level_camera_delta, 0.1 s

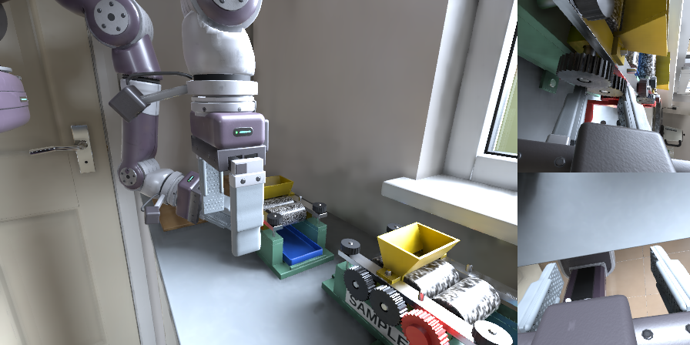R -37 138 273, -1 100 1, 47 1 -88, 94. L -43 232 464, 91 36 -21, 25 -87 -43, 34. Base. Camera 304, 0 28 96, 100 0 0

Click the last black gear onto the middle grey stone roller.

R499500500 L499500500501499500515 B500500500
